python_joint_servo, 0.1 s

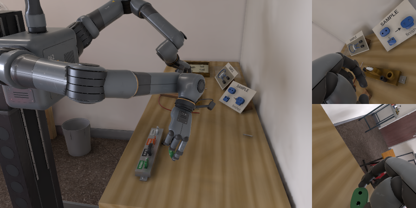R joints 84 37 -86 84 86 -115 137, 562 -147 96, -37 -2 -93, 12 -99 -3, 27, tips 18 15 124, 26 71 125, 6 45 63, -14 43 56. L joints 116 77 -126 107 -111 83 -76, 519 360 152, -10 24 -97, -54 -83 -15, 3, tips 17 -32 108, 25 -60 109, 6 -44 74, -13 -40 67. Torso joints 612. Base. Camera 682 -889 592, -21 89 -40, 98 22 -2
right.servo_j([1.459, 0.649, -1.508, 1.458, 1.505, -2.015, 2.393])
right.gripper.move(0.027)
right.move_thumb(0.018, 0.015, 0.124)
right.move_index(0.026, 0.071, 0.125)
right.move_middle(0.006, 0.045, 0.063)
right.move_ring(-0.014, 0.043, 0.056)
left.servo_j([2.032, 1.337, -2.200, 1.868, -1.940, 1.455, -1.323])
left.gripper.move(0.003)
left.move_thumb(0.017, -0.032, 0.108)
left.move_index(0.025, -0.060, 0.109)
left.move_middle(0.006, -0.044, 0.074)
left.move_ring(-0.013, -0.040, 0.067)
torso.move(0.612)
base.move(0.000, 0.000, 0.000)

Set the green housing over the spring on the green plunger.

right.servo_j([1.564, 0.577, -1.676, 1.383, 1.739, -2.020, 2.407])
right.gripper.move(0.012)
right.move_thumb(0.020, 0.029, 0.121)
right.move_index(0.025, 0.059, 0.122)
right.move_middle(0.006, 0.046, 0.063)
right.move_ring(-0.013, 0.043, 0.056)
left.servo_j([2.025, 1.334, -2.201, 1.867, -1.942, 1.450, -1.317])
left.move_thumb(0.017, -0.033, 0.108)
left.move_middle(0.006, -0.044, 0.075)
torso.move(0.616)
